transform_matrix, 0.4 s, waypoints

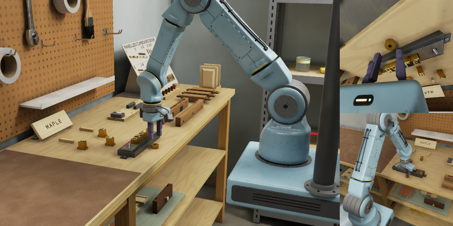R 508 -42 52, 0 0 -100, 31 95 0, 34. Base. Camera -49 1279 551, 33 -90 -28, -94 -35 1
matrix: -0.952 0.305 -0.002 0.508 0.305 0.952 0.002 -0.042 0.003 0.001 -1.000 0.052; gripper: 0.034
base: 0.000 0.000 0.000

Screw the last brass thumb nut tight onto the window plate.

matrix: -0.950 0.312 -0.003 0.507 0.312 0.950 0.002 -0.042 0.003 0.001 -1.000 0.016
